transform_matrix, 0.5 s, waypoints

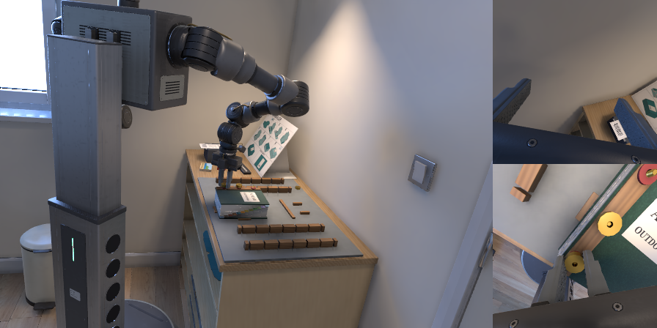R 334 -241 94, 0 0 -100, -1 -100 0, 23. L 585 342 434, 85 20 -49, 24 -97 2, 110. Base. Camera -857 -837 652, 87 37 -33, 43 -89 12
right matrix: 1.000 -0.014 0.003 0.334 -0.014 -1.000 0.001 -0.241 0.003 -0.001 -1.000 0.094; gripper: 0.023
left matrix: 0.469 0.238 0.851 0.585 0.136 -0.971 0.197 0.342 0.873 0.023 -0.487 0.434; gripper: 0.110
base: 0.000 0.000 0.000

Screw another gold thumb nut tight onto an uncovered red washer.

right matrix: 0.372 -0.928 0.001 0.333 -0.928 -0.372 -0.002 -0.241 0.002 -0.001 -1.000 0.094; gripper: 0.000
left matrix: 0.472 0.236 0.850 0.584 0.132 -0.972 0.196 0.342 0.872 0.019 -0.489 0.434
base: 0.000 0.000 0.001
